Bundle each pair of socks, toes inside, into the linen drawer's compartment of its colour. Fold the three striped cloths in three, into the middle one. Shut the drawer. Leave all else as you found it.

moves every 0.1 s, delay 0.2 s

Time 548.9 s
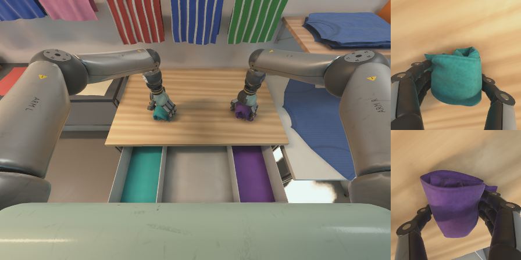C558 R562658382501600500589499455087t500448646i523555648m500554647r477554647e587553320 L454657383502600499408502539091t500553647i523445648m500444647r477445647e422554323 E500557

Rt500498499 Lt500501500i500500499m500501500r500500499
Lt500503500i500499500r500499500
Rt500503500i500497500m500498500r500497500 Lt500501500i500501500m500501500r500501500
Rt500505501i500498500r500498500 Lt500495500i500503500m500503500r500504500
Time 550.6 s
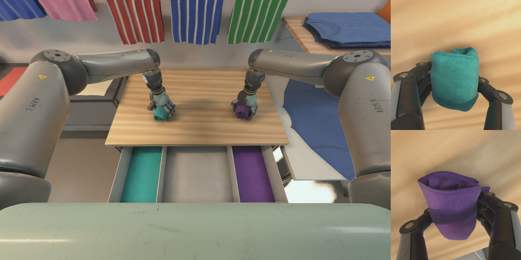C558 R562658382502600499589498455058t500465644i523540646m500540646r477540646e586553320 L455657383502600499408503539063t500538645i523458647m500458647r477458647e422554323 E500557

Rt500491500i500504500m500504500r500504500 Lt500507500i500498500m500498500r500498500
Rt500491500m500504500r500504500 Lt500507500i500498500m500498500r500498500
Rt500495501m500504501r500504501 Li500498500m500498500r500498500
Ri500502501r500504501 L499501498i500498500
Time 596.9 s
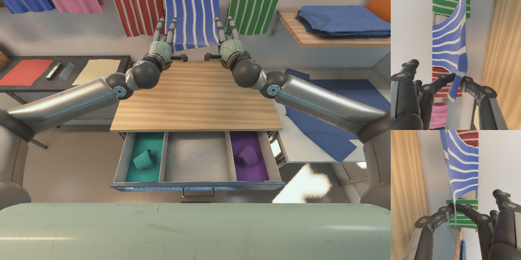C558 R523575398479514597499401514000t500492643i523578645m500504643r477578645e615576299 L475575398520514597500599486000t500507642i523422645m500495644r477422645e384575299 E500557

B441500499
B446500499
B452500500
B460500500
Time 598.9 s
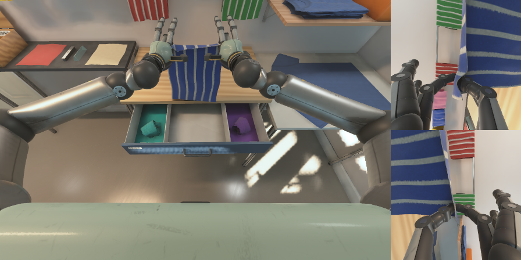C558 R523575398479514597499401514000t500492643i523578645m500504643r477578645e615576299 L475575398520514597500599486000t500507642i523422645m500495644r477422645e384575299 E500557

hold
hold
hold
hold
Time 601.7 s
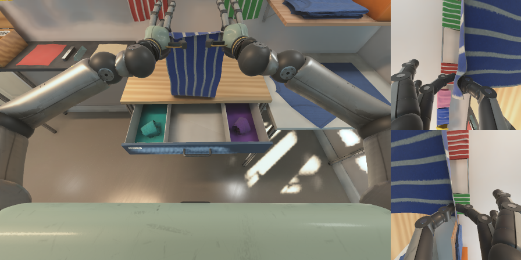C558 R524561395479514597499401514000t500492643i523578645m500504643r477578645e614573300 L475561395520513597500599486000t500507642i523422645m500495644r477422645e384573301 E500557

R500483495 L500483495
R500486496 L500486496
R500490496 L500490496
R500494497 L500493497
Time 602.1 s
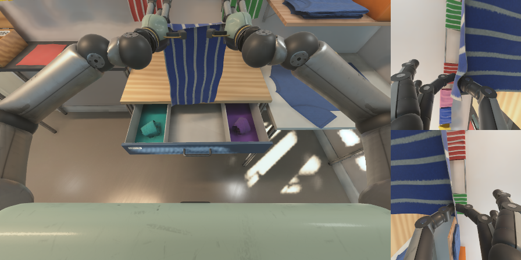C558 R524554393478514597500401514000t500492643i523578645m500504643r477578645e613572302 L475554393520514597500599486000t500507642i523422645m500495644r477422645e386573303 E500557

R500497498 L500497498
hold
hold
hold
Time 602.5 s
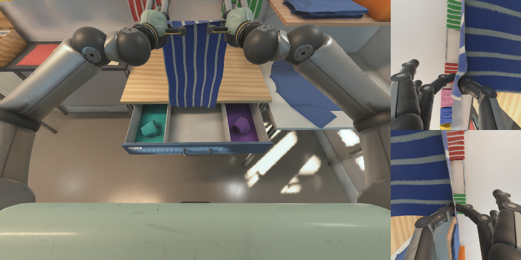C558 R524553393478514597500401514000t500492643i523578645m500504643r477578645e612572303 L475553393520514597500599486000t500507642i523422645m500495644r477422645e387573303 E500557

hold
hold
hold
hold
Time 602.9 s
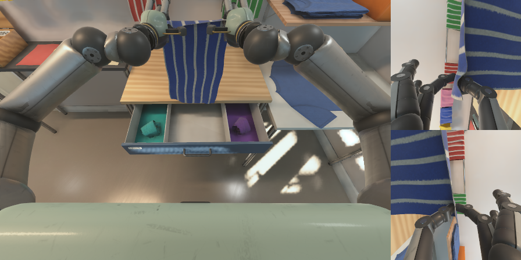C558 R524553393479514597500401514000t500492643i523578645m500504643r477578645e612572303 L475553393520514597500599486000t500507642i523422645m500495644r477422645e387573303 E500557

hold
hold
hold
hold
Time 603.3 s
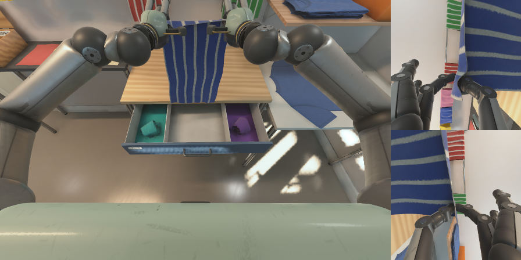C558 R524553393479514597499401514000t500492643i523578645m500504643r477578645e612572303 L475553393520514597500599486000t500507642i523422645m500495644r477422645e387573303 E500557

hold
hold
hold
hold
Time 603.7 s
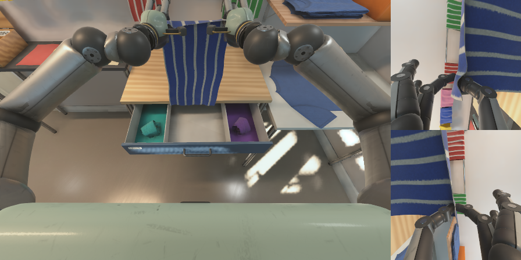C558 R524553393479514597499401514000t500492643i523578645m500504643r477578645e612572303 L475553393520514597500599486000t500507642i523422645m500495644r477422645e387573303 E500557

hold
hold
hold
hold
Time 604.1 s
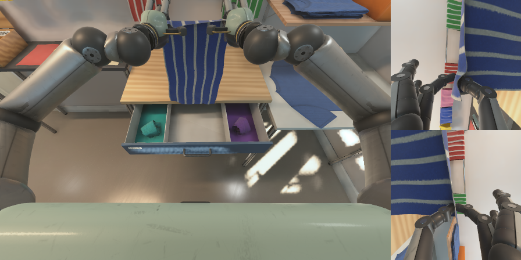C558 R524553393479514597499401514000t500492643i523578645m500504643r477578645e612572303 L475553393520514597500599486000t500507642i523422645m500495644r477422645e387573303 E500557

hold
hold
hold
hold
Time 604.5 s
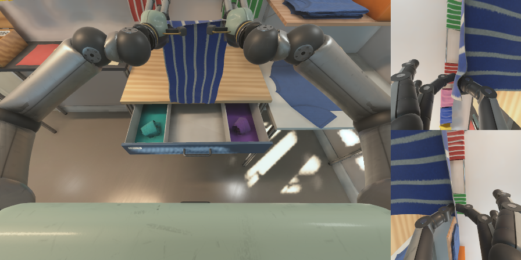C558 R524553393479514597499401514000t500492643i523578645m500504643r477578645e612572303 L475553393520514597500599486000t500507642i523422645m500495644r477422645e387573303 E500557

hold
hold
hold
hold
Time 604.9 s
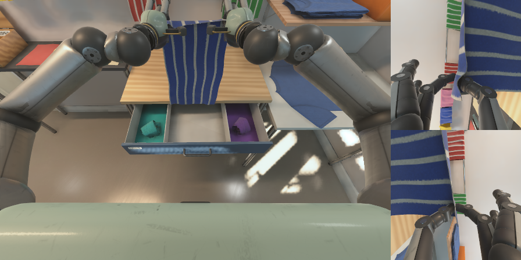C558 R524553393479514597499401514000t500492643i523578645m500504643r477578645e612572303 L475553393520514597500599486000t500507642i523422645m500495644r477422645e387573303 E500557

hold
hold
hold
hold
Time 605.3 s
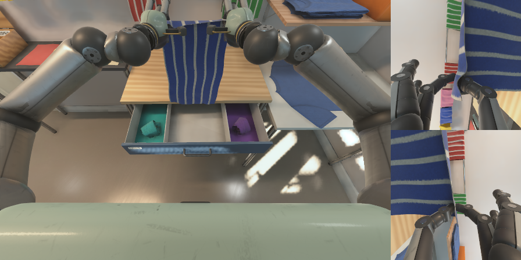C558 R524553393479514597499401514000t500492643i523578645m500504643r477578645e612572303 L475553393520514597500599486000t500507642i523422645m500495644r477422645e387573303 E500557

R500506500 L501506500
R501513500 L501514500
R502518500 L501521500499500500500
R501520500499500501500 L501523500
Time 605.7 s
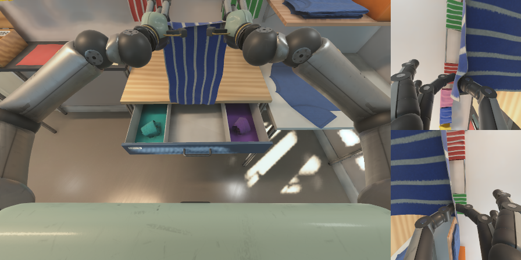C558 R524555393479514597499401514000t500492643i523578645m500504643r477578645e612572302 L475555393520514597500599486000t500507642i523422645m500495644r477422645e387573303 E500557

R501522500 L501524500499500500500
R501522500498500500500e504502495 L500524499498500500500e497501497
R501523500 L501525499498500500500
R501521499499500500500 L501524500499500500500
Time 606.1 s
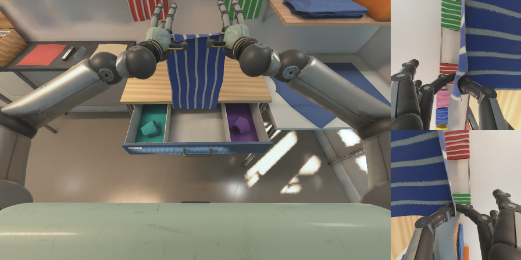C558 R524564394479515596500401516000t500492643i523578645m500504643r477578645e615575299 L476565394520516597500599484000t500507642i523422645m500495644r477422645e385575300 E500557

R502522499498500500500 L501525500498500500500
R501522499498500500500 L501523499
R500520495498500500500 L501520494498500500500
R500516490498500500500 L500517489498500500500
